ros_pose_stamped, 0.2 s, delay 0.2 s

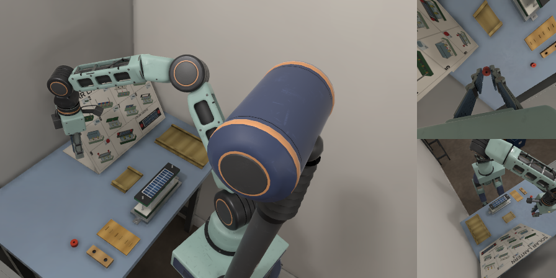R 573 159 193, 1 -1 -100, -96 26 -1, 21. Base. Camera -154 472 1025, 41 -59 -70, -72 -68 15
pose: {position: {x: 0.5727, y: 0.1592, z: 0.1928}, orientation: {x: -0.606, y: 0.795, z: -0.006, w: 0.002}}
gripper: {position: 0.0212}
base: {forward: 0.0000, left: 0.0000, turn_left: 0.000}

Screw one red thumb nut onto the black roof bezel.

pose: {position: {x: 0.5021, y: 0.0929, z: 0.1922}, orientation: {x: -0.778, y: 0.629, z: 0.000, w: -0.001}}
gripper: {position: 0.0000}
base: {forward: -0.0002, left: 0.0000, turn_left: 0.000}
